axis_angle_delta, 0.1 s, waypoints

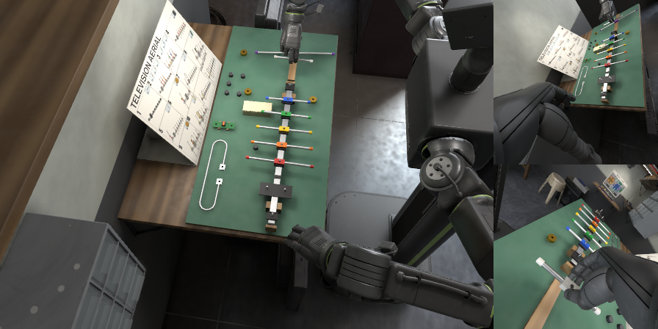R 446 -312 87, 1 0 -100, 0 100 0, 10, tips 13 29 104, 20 51 105, 6 51 105, -8 34 50, -17 33 46. L 344 418 303, 0 0 -100, -70 72 0, 81, tips 13 10 103, 18 -89 104, 3 -90 105, -11 -90 102, -24 -88 86. Base. Camera 420 700 1122, 10 -49 -87, -99 -16 -2

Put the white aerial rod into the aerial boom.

right position: 0.0 7.6 0.3; rotation: 0.20 0.58 -0.79 0.7; gripper: 0.0; thumb: 0.1 1.6 -0.6; index: -0.1 -0.8 -0.3; middle: -0.1 -0.9 -0.4; ring: 0.0 0.0 -0.1; little: 0.0 0.1 -0.2
left position: 0.0 0.0 0.0
base: 0.1 0.0 0.0
